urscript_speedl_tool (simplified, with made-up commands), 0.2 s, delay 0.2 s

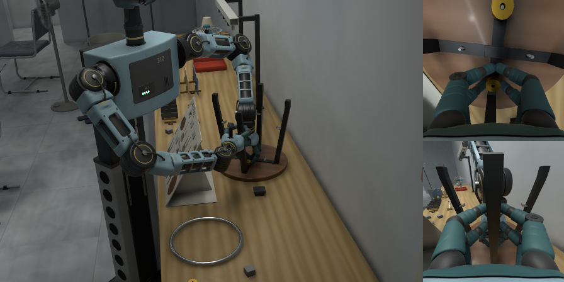R 67 806 1636, 35 0 94, 94 0 -35, 15, tips 19 -15 131, 19 16 130, -19 16 130, -19 -16 130. L 101 979 1732, 2 100 9, 97 0 -26, 0, tips 19 9 127, 19 -4 126, -19 -19 131, -19 18 131. Base. Camera 1025, -2 46 89, 100 5 0

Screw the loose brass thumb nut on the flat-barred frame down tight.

right: speedl(in_tool([0.000, 0.000, 0.000, 0.00, 0.00, 0.00]), a=5)
right: rq_move(254)
right: set_thumb([0.000, 0.000, 0.000])
right: set_index([0.000, 0.000, 0.000])
right: set_middle([0.000, 0.000, 0.000])
right: set_ring([0.000, -0.005, 0.003])
left: speedl(in_tool([-0.003, 0.033, -0.001, -0.18, 0.01, 2.03]), a=5)
left: rq_move(213)
left: set_thumb([0.000, 0.011, 0.002])
left: set_index([0.000, -0.016, 0.004])
left: set_middle([0.000, -0.014, 0.005])
left: set_ring([0.000, 0.011, 0.006])
set_base([0.000, 0.000, 0.00])
